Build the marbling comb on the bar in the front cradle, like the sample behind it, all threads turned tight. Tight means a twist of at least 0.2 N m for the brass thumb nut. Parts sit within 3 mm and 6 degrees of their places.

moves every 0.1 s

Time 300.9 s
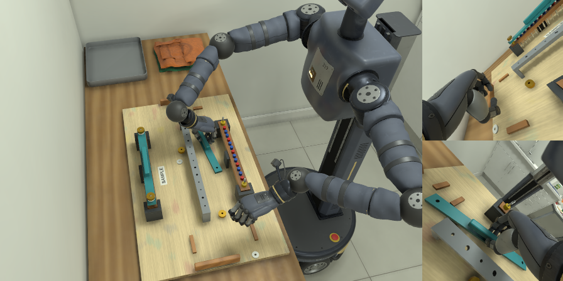C548 R496772502500600500590500544011t516534624i521560625m504560625r488559622l473558610e512703552 L527759403469593478591536523009t518470606i518436608m507456574r490460566l479461559e627693376

R500487500i499491497
R499487500m500497499r500498499e498490502
R500491501
hold
hold
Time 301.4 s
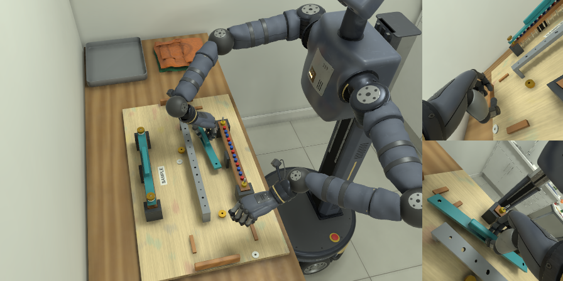C548 R497767502500600500590500544011t516534624i521560625m504560625r487558622l473558610e512699553 L527759403469593478591536523009t518470606i518436608m507456574r490460566l479461559e627694376

hold
hold
R500496499
R502490497t499516495
R510481490500501500500
R518473482501502500500
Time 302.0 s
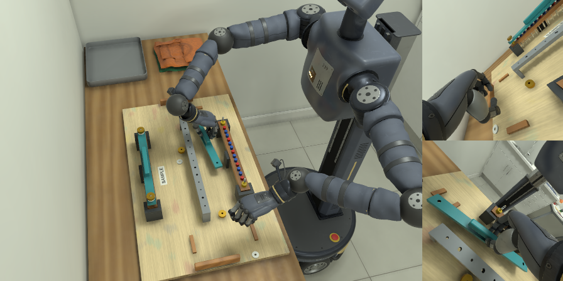C548 R498763500500600500590500543011t516534624i521560625m504560625r487558622l473558610e511698553 L527759403469593478591536523009t518470606i518436608m507456574r490460566l479461559e627694376

R526469474501503500500
R530469469501504500500e502486485
R533470467501505499500e503485481
R533471467501505499500
R531476469501504499500
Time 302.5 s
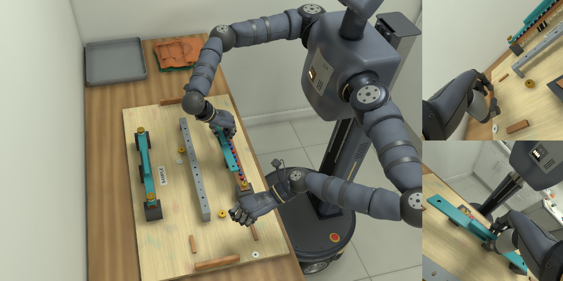C548 R512749486500600502593499537011t516534624i521560625m504560625r487558622l473558610e513691544 L527759403469593478591536523009t518470606i518436608m507456574r490460566l479461559e627694376

R526482473501503500500
R519493481501502500500
R512502488500502500500
R505507495
R501506499t498515494
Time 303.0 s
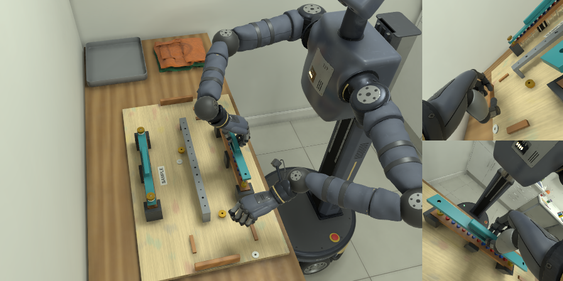C548 R523744475500600503595499533011t516534624i521560625m504560625r487558622l473558610e515691537 L527759403469593478591536523009t518470606i518436608m507456574r490460566l479461559e627694376

R500504500
R500501500
Re500497501
hold
hold
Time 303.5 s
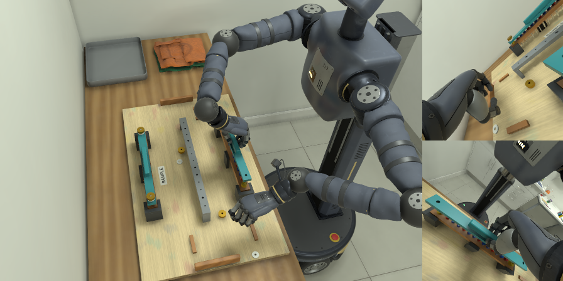C548 R523745475500600503595499533011t515534624i521560625m504560625r487559622l473558610e515690537 L527759403469593478591536523009t518470606i518436608m507456574r490460566l479461559e627693376

hold
R501501501499501498500
R501502501499503497500
R501502501
hold
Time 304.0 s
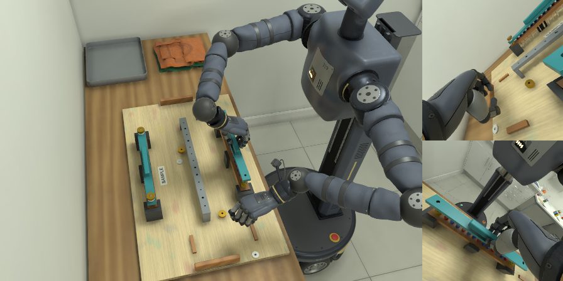C548 R523746475503600502595496530011t515534624i521560625m504560625r487559622l473558610e515692538 L527759403469593478591536523009t518470606i518436608m507456574r490460566l479461559e627693376

hold
hold
hold
R500502500
R501504499
R501505499500501501500
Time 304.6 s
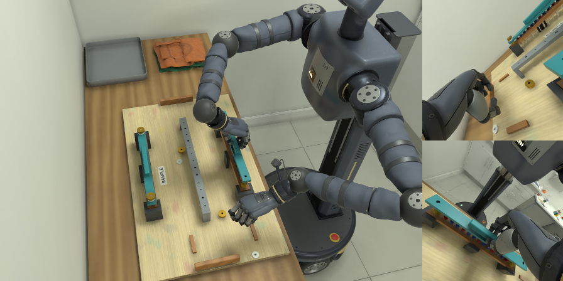C548 R524747475503600502595497530011t515534624i521560625m504560625r487559622l473558610e515692538 L527759403469593478591536523009t518470606i518436608m507456574r490460566l479461559e627693376

R500505500
R500505501500500500500
R500504500
R500502500
hold
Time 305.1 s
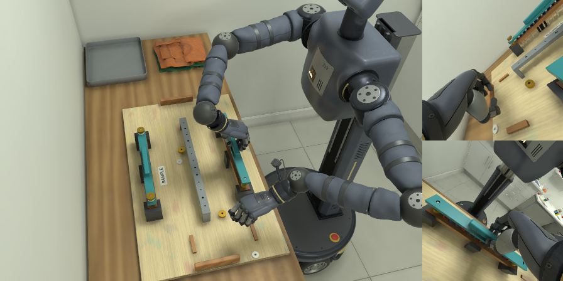C548 R524749475503600502595497530011t515534624i521560625m504560625r487559622l473558610e515694538 L527759403469593478591536523009t518470606i518436608m507456574r490460566l479461559e627693376

hold
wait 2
R500506500
R500511500t498515495m501496498r501496498
R501512500
R500509500
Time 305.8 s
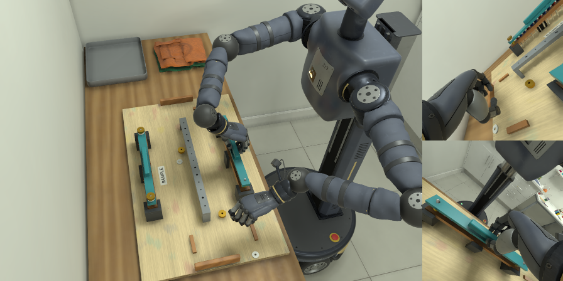C548 R524752475503600502595497530011t515534624i521560625m504560624r488558621l473558610e515696538 L527759403469593478591536523009t518470606i518436608m507456574r490460566l479461559e627693376

R500505500r500498499
hold
hold
Rt499511497i500494498m500497499r500498499
Rt500504499i500498500m500499500r500499500
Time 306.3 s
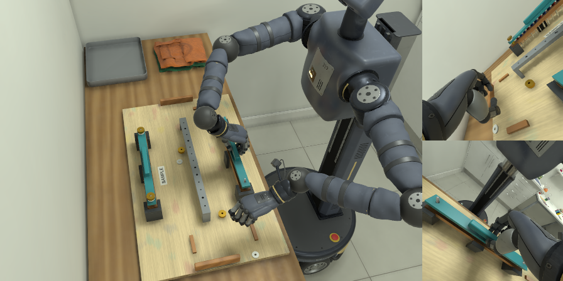C548 R524754475503600502595497530012t515533624i521560625m505560624r487559621l473558610e516697538 L527759403469593478591536523009t518470606i518436608m507456574r490460566l479461559e627693376

Rt500499500i500501500m500501500r500501500l500501500
Rt500498500i500502500m500502500r500502500l500503500
Rt500497500i500503500m500503500r500504500l500504500
Rt500496500i500504500m500504500r500505500l500505500
Rt500494500i500506500m500506500r500509500l500511500
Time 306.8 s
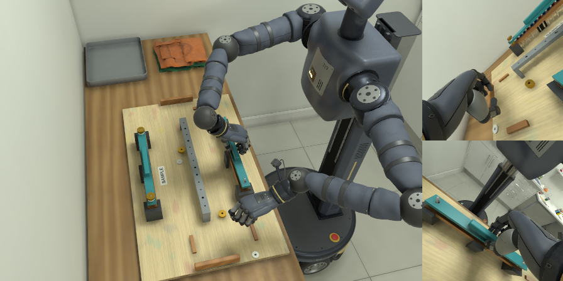C548 R524754475503600502595497530019t515530624i521564625m505563625r487563621l472562610e516697538 L527759403469593478591536523009t518470606i518436608m507456574r490460566l479461559e627693376

Rt500495500i500505500m500506500l500511500
Rt500496500
Ri500502500l500503499
Rm499501501
hold
hold
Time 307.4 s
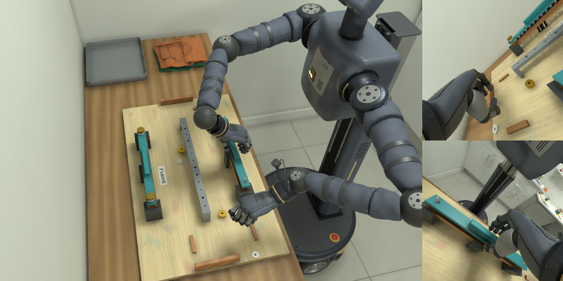C548 R524754475503600502595497530030t515524624i521569625m504569626r487570621l472572609e516697538 L527759403469593478591536523009t518470606i518436608m507456574r490460566l479461559e627693376

R500495501e499494501 L502502498501497499500t499504500i499496499
R500489501500501500500e498491502 L504506494503492498500t499505501i499495500
R501483504500506501500e495489512 L507511490506486496500t499504500i499496500
R502480508500513501500 L510514487509481494500t500502500
R501484512499521501500 L511515486510478494500
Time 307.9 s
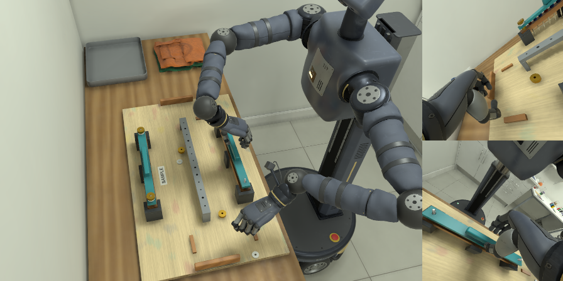C548 R524747477501600502599498517030t515524624i521569625m504569626r487570621l472572609e513692543 L531764398480596482585526547015t517474606i517432608m507456574r490460566l479461559e625695376

R501490515499526501500 L511516485509478494500
R501494515499529501500e492495543 L511516484509478493500e491501499
R501494513500530501500 L512516485509479493500
R501494512500529501500 L511515485509480494500
R500494511499529502500 L510514486508481495500
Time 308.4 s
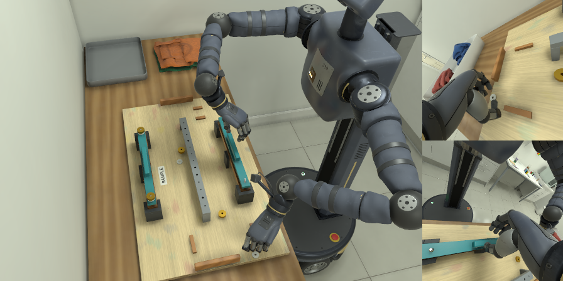C548 R524744484499600500593501464030t515524624i521569625m504569626r487570621l472572609e509690564 L538773391496600495561507579016t517475606i517432608m507456574r490460566l479461559e621696376

R500494510499529502500e500489537 L507510490505486496500
R500494509500529501500 L504506495503492497500
R500494508500529501500 L502502498
R499494506499530502500
R499494506499530502500e506482526
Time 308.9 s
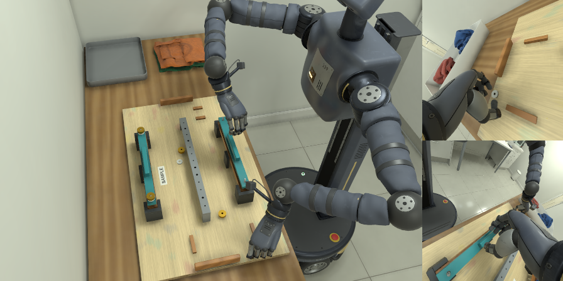C548 R524740488496600501560503420030t515524624i521569625m504569626r487570621l472572609e511684582 L540775389499600499553502585016t517475606i517432608m507456574r490460566l479461559e620697376

R499494505500529501500e506477521
R499494504500529501500
R498494503499529502500
R498495503499529502500
R497494502500530501500
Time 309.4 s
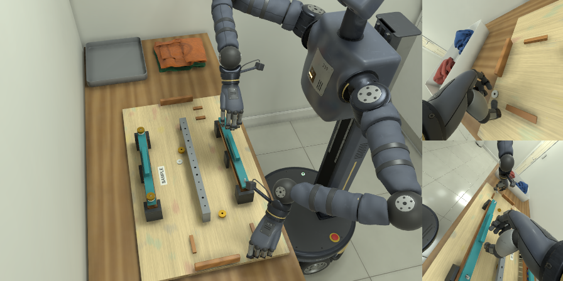C548 R523738490493600502516503401030t515524624i521569625m504569626r487570621l472572609e514671590 L540775389499600498553502585016t517475606i517432608m507456574r490460566l479461559e620697376

R496494501500530501500
R496494501500530501500
R495494502500530502500
R494494502499529502500
R494495501499523501500
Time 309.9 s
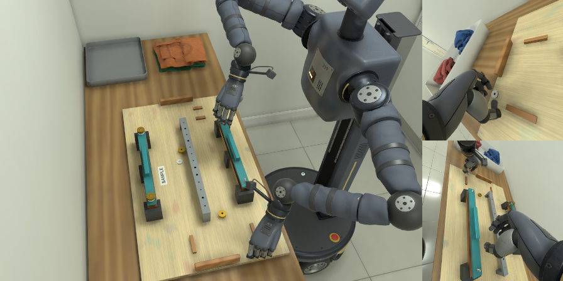C548 R520734491493600505458502409030t515524624i521569625m504569626r487570621l472572609e515665588 L540775389499600498553502585016t517475606i517432608m507456574r490460566l479461559e620697376

R496497501500517501500
R498499501500509501500
R499499500500503500500
R500500500
hold
hold
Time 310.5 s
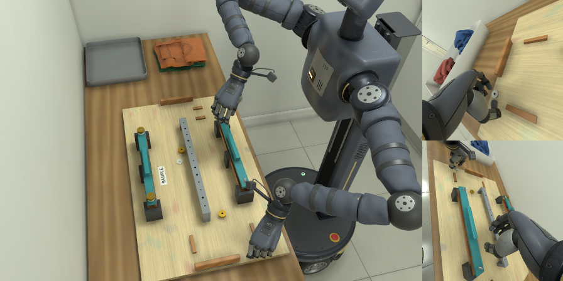C548 R519734491493600506448502415030t515524624i521569625m504569626r487570621l472572609e514665585 L540775389499600498553502585016t517475606i517432608m507456574r490460566l479461559e620697376

hold
L498505496
L497510493
L497511493
L498510495
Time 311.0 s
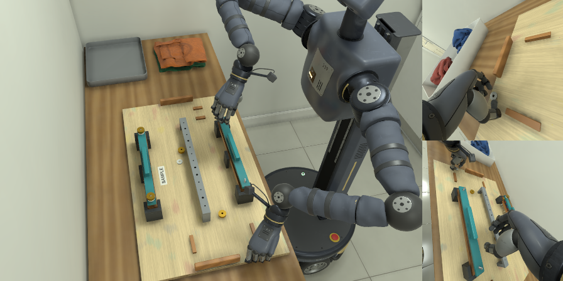C548 R519734491493600506448502414030t515524624i521569625m504569626r487570621l472572609e514665585 L538779386499600498553502585016t517475606i517432608m507456574r490460566l479461559e619698376

L499509497
L499507499
hold
L500501500
Li500499500
hold
Lt500496500i500504500
Lt500495500
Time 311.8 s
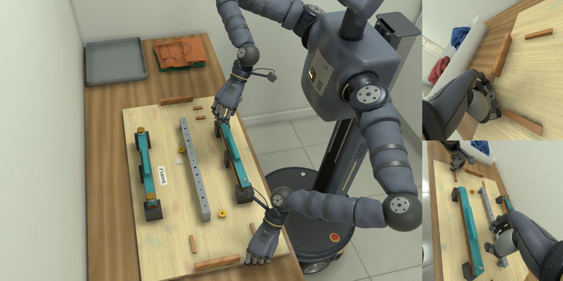C548 R519734491493600506448502414030t515524624i521569625m504569626r487570621l472572609e514665585 L538781386499600498553502585015t517474606i517432607m507456574r490460566l479461559e618699376

Li501505500
Li501505500
Li501505500
Lt500498500i500505500
Lt501501500i500501500
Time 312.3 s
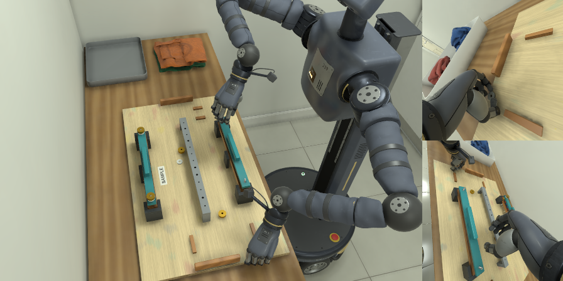C548 R519734491493600506448502414030t515524624i521569625m504569626r487570621l472572609e514665585 L538781386499600498553502585008t517470606i518438608m507456574r490460566l479461559e618699376

Lt500498499i500502499m500500498r500500499l500500499
Lt501496498i501504498m500500497r500500497l501500497
Lt501495498i501505498m500500497
L500500500t500494497i501507497m500500497r500500497l501499497
L500497500i501508497m500500497r500500497l501499497
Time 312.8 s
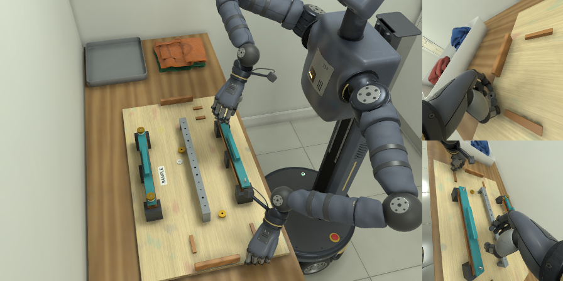C548 R519734491493600506448502414030t515524624i521569625m504569626r487570621l472572609e514665585 L538781386499600498553502585008t518470606i518438608m507456571r490460563l479461556e618699376

L500492500m500500497
L500487500m500500497r500500497l500500498
L500486500
L500490500m500500497r500499497l500500498
hold
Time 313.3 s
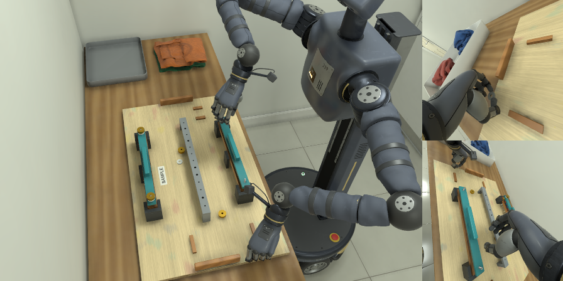C548 R519734491493600506448502414030t515524624i521569625m504569626r487570621l472572609e514665585 L538776386499600498553502585007t518469607i518438608m507456567r490460559l479460553e620697376

Lm500500497r500499498l500499498
hold
Lm500499498r499499498
hold
hold
L500497503500499500500
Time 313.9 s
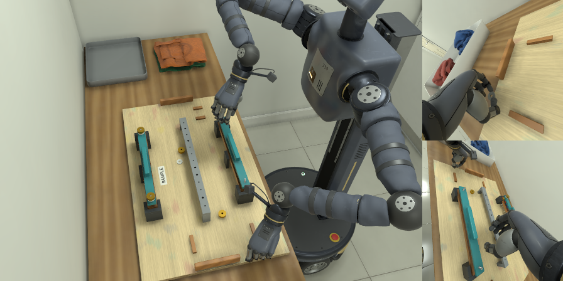C548 R519734491493600506448502414030t515524624i521569625m504569626r487570621l472572609e514665585 L538776386499600498553502585008t518469607i518438608m507455563r490458556l478459551e620697376

L499492508
L497484521500497500500
L496477533500495500500
L493474543500494500500e470505503
L491475549500494499500e460507505
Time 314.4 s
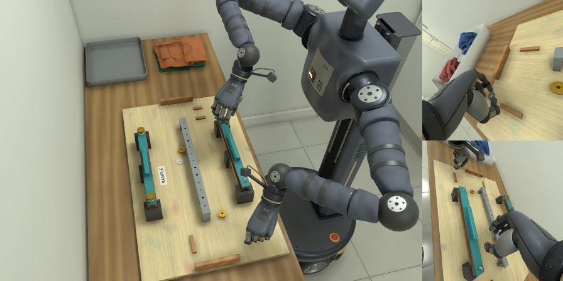C548 R519734491493600506448502414030t515524624i521569625m504569626r487570621l472572609e514665585 L536767399499600499547502588008t518469607i518438609m507455563r490458556l478459551e613698377

L486476551499493499500e449510509
L484478551499493499500e443512515
L485479552500493499500e442510520
L490480552500493499500e442501524
L496483550500494500500e444485526
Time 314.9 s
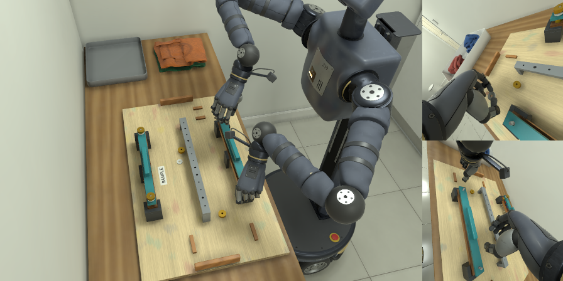C548 R519734491493600506448502414030t515524624i521569625m504569626r487570621l472572609e514664585 L529755426500600498535502594008t518469607i518438609m507455563r490458556l478459551e583702385

L501488545500495500500e450471525
L505497531499496499500e465478520
L506504518500497499500e480488514
L504508508e491494507
L501506502e496496504
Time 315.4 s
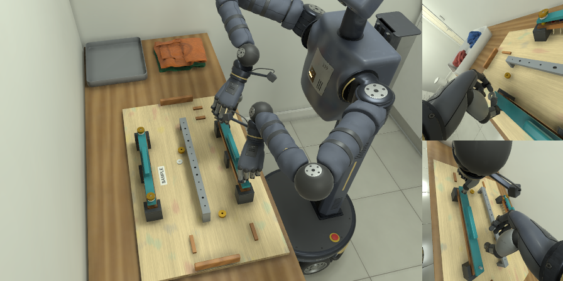C548 R519734491493600506448502414030t515524624i521569625m504569626r487570621l472572609e514665585 L531754441501600497529503596008t518469607i518438609m507455563r490458556l478459551e567693394

L500504500
hold
hold
Lt499495498i502509496r500499500l500499500
hold
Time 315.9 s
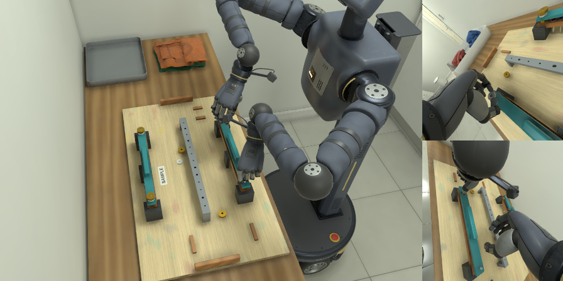C548 R519734491493600506448502414030t515524624i521569625m504569626r487570621l472572609e514665585 L531755441501600497529502596008t518469607i518438609m507455563r490458556l478459551e567693394

hold
L501500499498500500500
L503501497497500499500e497494502
Le497491502
L501501500e498490500
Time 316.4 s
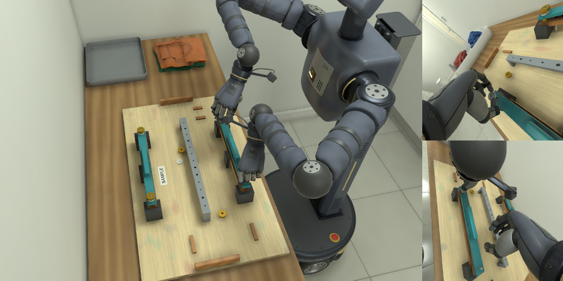C548 R519734491493600506448502414030t515524624i521569625m504569626r487570621l472572609e514665585 L532755440502600495529505596008t517470607i519439609m507455563r490457556l478458551e566691395

L500502500t500496497i501506496e498492501
L500503500t500498498i500504497m500500501e498494501
L500503500m500500502r500500502l501501501e497494503
L500503500i500504498m500501503r500501502l501501502e497494503
L500502500t501498499i500503500r500501502
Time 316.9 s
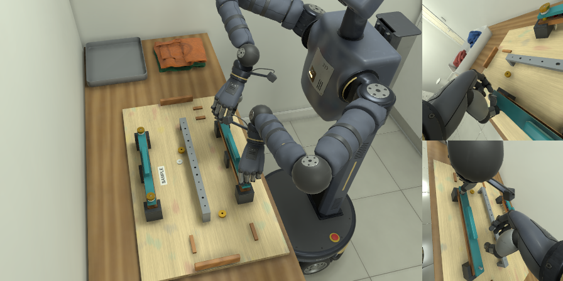C548 R519734491493600506448502414030t515524624i521569625m504569626r487570621l472572609e514665585 L532756440502600495529505596005t517468606i519442606m507455564r490458557l478459552e565687396

Lt501498499
Lt501498501i500501502m500500509r500502508l500502507
Lt500496501i500503501
Lt500496501i501504501r500501506
Lt500496500i501505500
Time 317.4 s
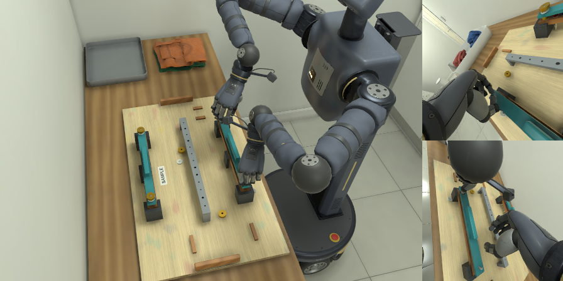C548 R519734491493600506448502414030t515524624i521569625m504569626r487570621l472572609e514665585 L532756440502600495529504596000t518464606i519445608m507456574r490460566l478461559e565687396

L500498500t500503500i499495500
L500488501t500508500i498487499e499484501
L500476501e499468503
L501480500i499494500e500475503
L501492500
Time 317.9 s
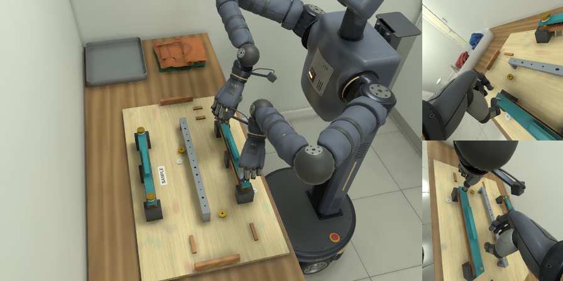C548 R519734491493600506448502414030t515524624i521569625m504569626r487570621l472572609e514665585 L532750440502600495529505596011t518470606i517434608m507456575r490460566l478461560e565679396

hold
Li500501500
hold
hold
hold
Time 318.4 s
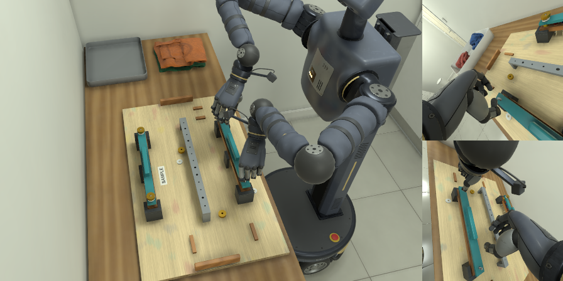C548 R519734491493600506448502414030t515524624i521569625m504569626r487570621l472572609e514665585 L532750440502600495529504596011t518471606i517435608m507456575r490460566l478461560e565678396

L499495501t499504500i499496500e500493500
L497487501500502500500e501484501
L491473504501507500500i500497500e504464505
L484462509501514500500t500501500e507457506
L480463513502521500500e510468503
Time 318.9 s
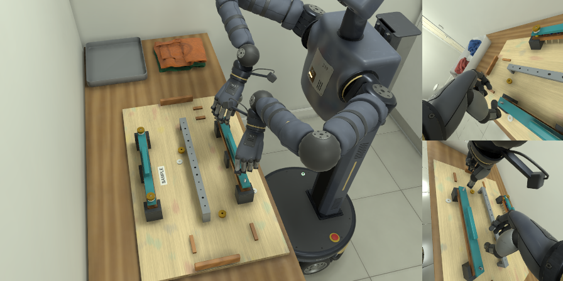C548 R519734491493600506448502414030t515524624i521569625m504569626r487570621l472572609e514665585 L528739442501600496539504592016t517475606i517431608m507456575r490460566l478461560e566666398

L478472514503526500500
L477484514503528500500
L476493514503529500500
L475500515503529500500
L475504516503528501500
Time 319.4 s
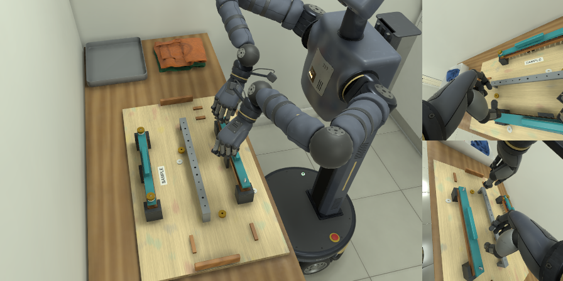C548 R519734491493600506448502414030t515524624i521569625m504569626r487570621l472572609e514665585 L515731450501600500579499561016t517475606i517431608m507456575r490460566l478461560e571663395

L474508516503528501500
L474511515503529500500
L474513515503529500500
L473513516503529501500
L473512516503528501500
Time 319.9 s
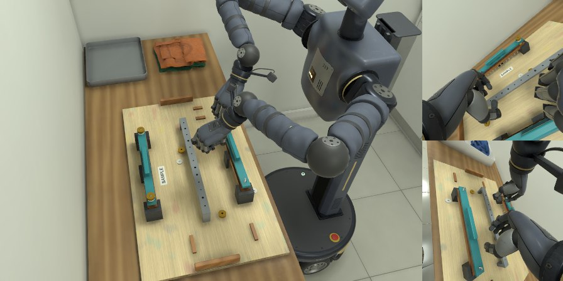C548 R519734491493600506448502414030t515524624i521569625m504569626r487570621l472572609e514665585 L501736459502600504599497512016t517475606i517431608m507456575r490460566l478461560e569669394

L474512516504528500500e491509505
L474514516504529500500
L473516516503529500500
L473521516503528500500
L473526516504528500500
